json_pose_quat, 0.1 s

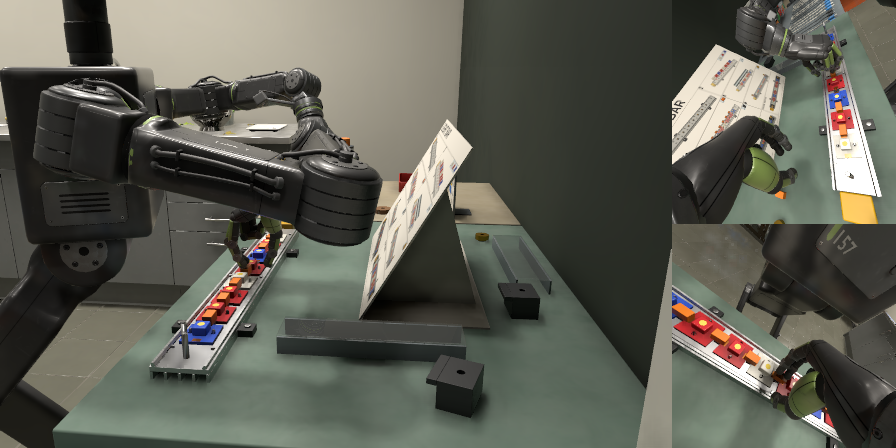R 253 -39 53, 0 0 -100, -94 33 0, 26, tips 15 26 124, 24 68 125, 6 68 125, -10 41 65, -21 39 59. L 398 194 134, -1 2 -100, -16 99 2, 26, tips 15 -27 125, 24 -67 125, 6 -68 126, -10 -40 66, -21 -39 59. Base. Camera 188 -927 368, 22 94 -28, 97 -23 0
{"right": {"position": [0.253, -0.039, 0.053], "rotation": [0.002, 0.577, -0.817, 0.002], "gripper": 0.026, "thumb": [0.015, 0.026, 0.124], "index": [0.024, 0.068, 0.125], "middle": [0.006, 0.068, 0.125], "ring": [-0.010, 0.041, 0.065], "little": [-0.021, 0.039, 0.059]}, "left": {"position": [0.398, 0.194, 0.134], "rotation": [0.003, 0.078, -0.997, -0.011], "gripper": 0.026, "thumb": [0.015, -0.027, 0.125], "index": [0.024, -0.067, 0.125], "middle": [0.006, -0.068, 0.126], "ring": [-0.010, -0.040, 0.066], "little": [-0.021, -0.039, 0.059]}, "base": [0.000, 0.000, 0.000]}

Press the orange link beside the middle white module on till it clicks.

{"right": {"position": [0.253, -0.039, 0.045], "rotation": [0.001, 0.577, -0.817, 0.003], "gripper": 0.027, "ring": [-0.010, 0.040, 0.065]}, "left": {"gripper": 0.025, "middle": [0.006, -0.067, 0.126]}}
